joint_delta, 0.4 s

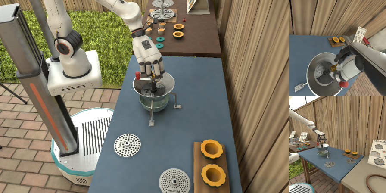R joints 28 -7 128 -56 46 64, 441 -300 226, 0 -1 -100, 27 -96 1, 33, tips 18 40 176, 33 95 178, 9 95 178, -14 57 94, -31 55 84. Torso joints 497. Base. Camera 243 -1134 923, 13 70 -70, 97 -23 -6

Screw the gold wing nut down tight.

R488541455507509494505t504495501i500499500r500500500l500500500 B500500500
